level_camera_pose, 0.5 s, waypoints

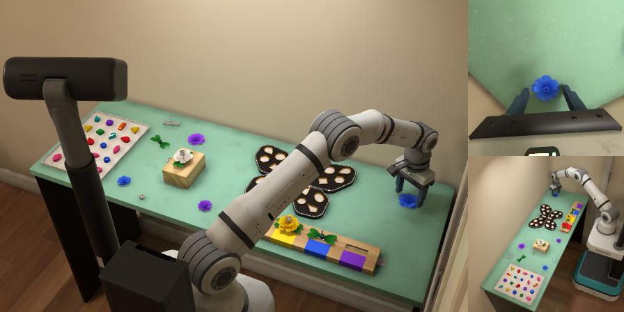R 455 1239 1197, 0 100 -1, -57 1 82, 68. Base. Camera 1267, -4 66 75, 100 5 0
R614810549500600499443501582068 B500500500

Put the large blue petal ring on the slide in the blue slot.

R614813549
